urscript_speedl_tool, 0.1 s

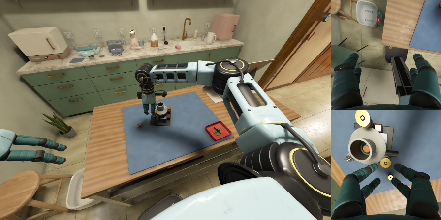R -81 449 422, 0 100 0, 3 0 -100, 33, tips 19 -24 131, 19 24 131, -19 20 130, -19 -20 130. L -329 283 82, 0 100 0, 88 0 47, 112, tips 19 66 131, 19 -66 131, -19 -66 131, -19 66 131. Base. Head -28 47. Camera 579, 0 73 69, 100 0 0

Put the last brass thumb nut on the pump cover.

speedl(in_tool([-0.133, 0.029, 0.034, 0.00, 0.01, 0.10]), a=5) # right
rq_move(185) # right
set_thumb([0.000, 0.000, 0.000]) # right
set_index([0.000, 0.000, 0.000]) # right
set_middle([0.000, 0.000, 0.000]) # right
set_ring([0.000, -0.010, 0.006]) # right
speedl(in_tool([-0.001, 0.003, -0.001, 0.00, 0.00, 0.00]), a=5) # left
rq_move(0) # left
set_thumb([0.000, 0.000, 0.000]) # left
set_index([0.000, 0.000, 0.000]) # left
set_middle([0.000, 0.000, 0.000]) # left
set_ring([0.000, 0.000, 0.000]) # left
set_base([0.000, 0.000, 0.00])
set_head([0.00, 0.00])
